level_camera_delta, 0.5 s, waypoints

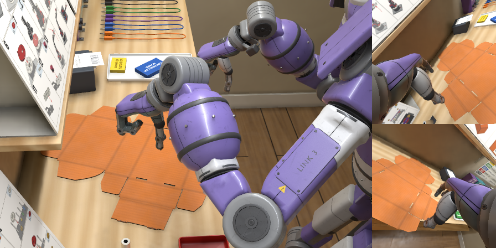R 88 767 1144, -3 100 1, -97 -3 26, 51, tips 15 1 124, 16 91 124, 6 44 74, -10 40 66. L -71 713 858, 0 100 0, 89 0 -45, 51, tips 15 -1 124, 15 -91 125, 6 -44 74, -10 -40 67. Base. Camera 909, 2 62 79, 100 -4 0

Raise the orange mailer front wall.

R510520460499500497480t500514485i500487484m500500501r500500501 L510540540501541500481t501486484i500511484m500500501r500501502 B500500500
